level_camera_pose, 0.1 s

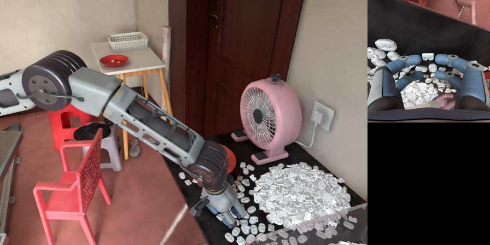R 126 673 565, 27 94 22, -62 0 78, 24, tips 18 -20 131, 18 19 131, -18 19 130, -18 -19 130. Base. Camera 760, 1 54 84, 100 -1 0
R532668391527594522438500578024t500500500i500500500m500500500r500500500 B500500500

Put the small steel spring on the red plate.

R532667391m500500499r500500499
